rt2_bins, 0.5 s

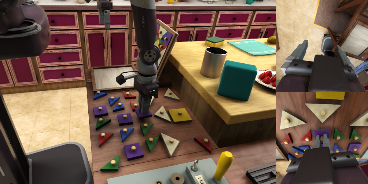R 413 -316 47, 0 0 -100, 0 -100 0, 12. L 450 282 196, 1 0 -100, 0 -100 0, 94. Base. Camera 132 -820 502, 37 74 -55, 91 -42 5

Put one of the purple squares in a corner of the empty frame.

0 145 187 147 128 127 122 254 128 128 128 128 128 128 0 128 128 128
